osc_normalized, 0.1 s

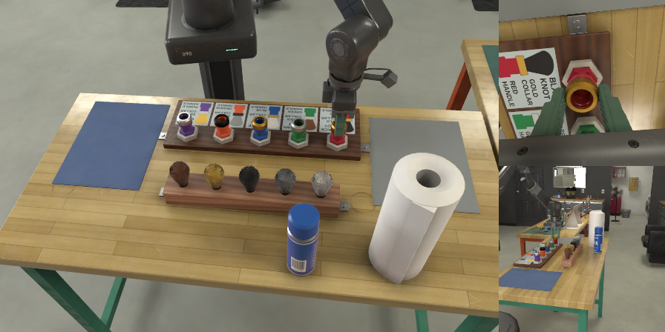R 519 296 851, -1 0 -100, 98 -21 -1, 35. Camera 1212 88 1566, -64 -1 -77, 6 100 -6

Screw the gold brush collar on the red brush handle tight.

[0.000, 0.000, 0.000, -0.001, 0.001, -0.326, 0.50]
